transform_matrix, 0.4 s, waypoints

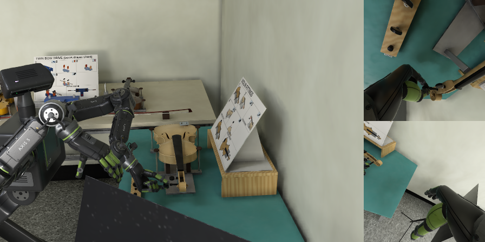R 410 -432 329, 0 0 -100, 100 0 0, 96, tips 15 -12 123, 21 106 124, 4 106 125, -13 107 122, -28 104 102. L 556 -95 101, 97 -22 -9, 9 1 100, 0, tips 16 -40 125, 17 -56 126, 7 -45 63, -10 -43 56, -22 -42 51. Base. Camera 738 -1493 931, -8 92 -38, 100 7 -2
right matrix: 0.000 1.000 -0.002 0.410 1.000 0.000 0.002 -0.432 0.002 -0.002 -1.000 0.329; gripper: 0.096; thumb: 0.015 -0.012 0.123; index: 0.021 0.106 0.124; middle: 0.004 0.106 0.125; ring: -0.013 0.107 0.122; little: -0.028 0.104 0.102
left matrix: 0.216 0.094 0.972 0.556 0.976 0.008 -0.218 -0.095 -0.028 0.996 -0.090 0.101; gripper: 0.000; thumb: 0.016 -0.040 0.125; index: 0.017 -0.056 0.126; middle: 0.007 -0.045 0.063; ring: -0.010 -0.043 0.056; little: -0.022 -0.042 0.051
base: 0.000 0.000 0.000

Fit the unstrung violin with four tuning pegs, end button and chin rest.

right matrix: 0.000 1.000 -0.001 0.410 1.000 0.000 0.001 -0.432 0.001 -0.001 -1.000 0.329
left matrix: 0.217 0.093 0.972 0.562 0.976 0.008 -0.218 -0.094 -0.028 0.996 -0.089 0.101; gripper: 0.001; thumb: 0.018 -0.053 0.120; index: 0.019 -0.042 0.121; ring: -0.011 -0.043 0.055
